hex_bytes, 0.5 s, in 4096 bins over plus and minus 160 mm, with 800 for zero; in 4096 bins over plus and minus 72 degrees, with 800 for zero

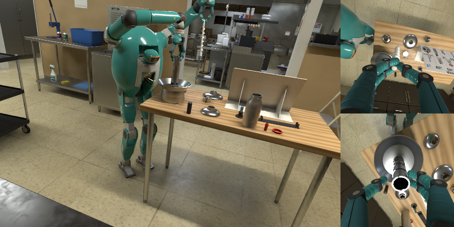R 60 214 1391, 0 100 0, 66 0 75, 44, tips 0 -30 146, 12 30 146, -12 32 147. L 234 -27 1571, 1 100 -1, 98 -1 -19, 0, tips 0 7 145, 12 -4 144, -12 -13 147. Base. Camera 1336, 4 40 92, 99 -10 0

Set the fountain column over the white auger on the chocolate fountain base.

8008007BF8008008007A88007D9800800827800800800803800800800800800800FFF800800800800800800800800800800800800
